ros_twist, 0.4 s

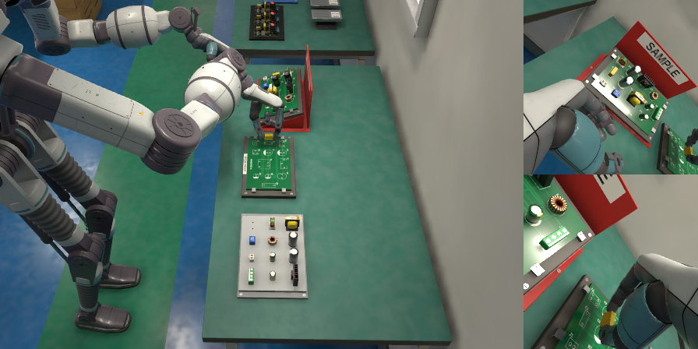R 657 155 74, 6 -40 -91, 100 6 4, 10, tips 21 37 153, 23 78 155, 9 56 79. L 492 427 101, 27 -87 -41, -78 -45 44, 30, tips 21 -33 153, 30 -83 154, 6 -83 154. Base. Camera 669 -1013 1122, -2 69 -73, 100 4 1

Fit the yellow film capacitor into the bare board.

right_twist: {linear: {x: 0.003, y: 0.027, z: -0.031}, angular: {x: 0.01, y: -0.01, z: -0.12}}
right_gripper: {position: 0.000}
right_thumb: {thumb_x: 0.000, thumb_y: 0.000, thumb_z: 0.000}
right_index: {index_x: 0.000, index_y: 0.000, index_z: 0.000}
right_middle: {middle_x: 0.000, middle_y: 0.000, middle_z: 0.000}
left_twist: {linear: {x: 0.000, y: 0.000, z: 0.000}, angular: {x: 0.00, y: 0.00, z: 0.00}}
left_gripper: {position: 0.030}
left_thumb: {thumb_x: 0.000, thumb_y: 0.000, thumb_z: 0.000}
left_index: {index_x: 0.000, index_y: 0.000, index_z: 0.000}
left_middle: {middle_x: 0.000, middle_y: 0.000, middle_z: 0.000}
cmd_vel: {linear: {x: 0.000, y: 0.000}, angular: {z: 0.000}}
